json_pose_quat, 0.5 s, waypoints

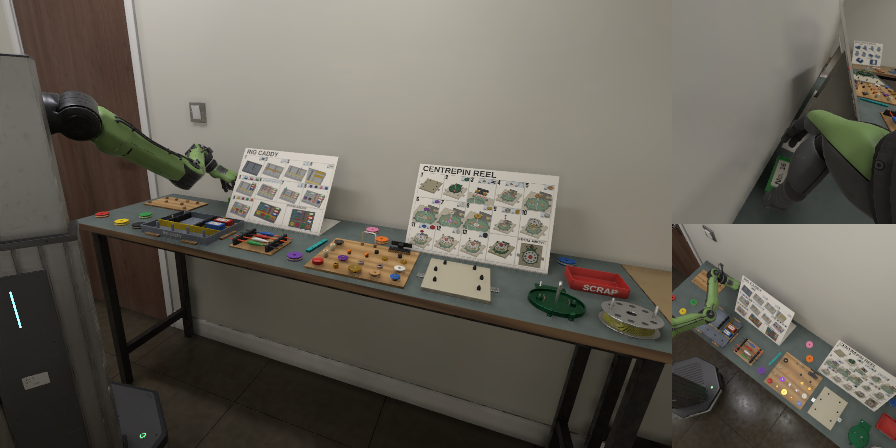R 433 -679 72, 28 -35 -89, -75 -66 2, 78, tips 15 0 124, 24 93 125, 7 93 125, -10 40 66. Base. Camera -1095 -200 455, 79 -53 -32, -55 -84 3
{"arm": {"position": [0.433, -0.679, 0.072], "rotation": [0.106, 0.888, -0.397, 0.207], "gripper": 0.078, "thumb": [0.015, 0.000, 0.124], "index": [0.024, 0.093, 0.125], "middle": [0.007, 0.093, 0.125], "ring": [-0.010, 0.040, 0.066]}, "base": [0.000, 0.000, 0.000]}

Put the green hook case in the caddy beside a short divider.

{"arm": {"position": [0.431, -0.680, 0.036], "rotation": [0.098, 0.886, -0.400, 0.212], "middle": [0.006, 0.093, 0.125]}}
